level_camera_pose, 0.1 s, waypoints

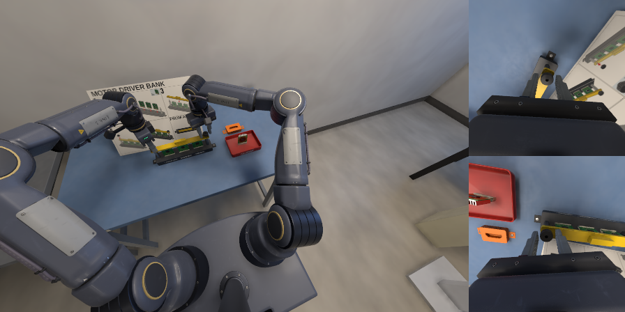R -134 539 488, 0 100 0, -84 0 -55, 35. L -354 537 409, 0 100 0, -65 0 76, 35. Base. Camera 646, 0 83 56, 100 0 0
R466635372500600500416500445035 L411634352500600500435500576035 B500500500

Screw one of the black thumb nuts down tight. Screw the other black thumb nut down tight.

R467635372500600500416500445021 L411634352500600500436500577021
